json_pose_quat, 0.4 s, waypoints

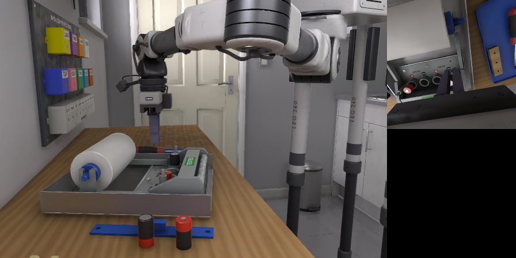R 584 -187 105, -1 0 -100, -51 -86 1, 8. Base. Camera 861 564 278, -45 -87 -19, -89 46 -1
{"arm": {"position": [0.584, -0.187, 0.105], "rotation": [0.004, 0.965, -0.264, -0.005], "gripper": 0.008}, "base": [0.000, 0.000, 0.000]}

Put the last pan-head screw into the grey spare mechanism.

{"arm": {"position": [0.587, -0.185, 0.051], "rotation": [0.003, 0.962, -0.272, -0.003], "gripper": 0.000}}
